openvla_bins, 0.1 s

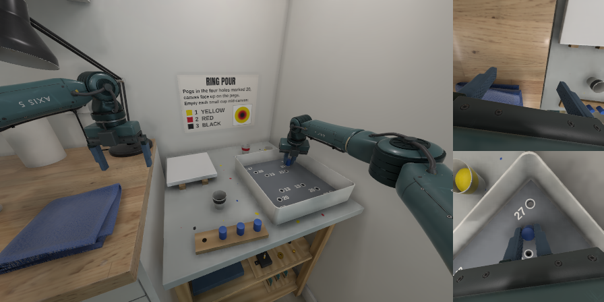R 291 47 707, 7 71 70, 98 9 -18, 21. L -291 37 441, 0 89 46, 99 -7 14, 110. Base. Head -9 28. Camera 411, 0 -89 -46

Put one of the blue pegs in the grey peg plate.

128 130 129 128 128 128 23 128 128 128 128 128 128 255 128 128 128 128 128
